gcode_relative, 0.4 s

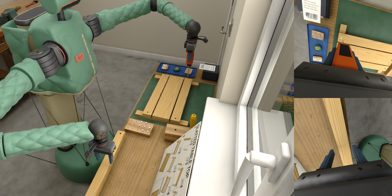R 502 -481 80, 0 0 -100, -100 -5 0, 57. L 744 334 220, 2 0 -100, 0 -100 0, 42. Base. Camera 904 -1048 1009, -24 73 -64, 95 32 0

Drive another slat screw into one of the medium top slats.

T1 G91 G1 X0.5 Y-0.4 Z-0.5
T2 G91 G1 X-26.1 Y-81.2 Z2.9 A0.0 B0.0 C0.0 S32.1
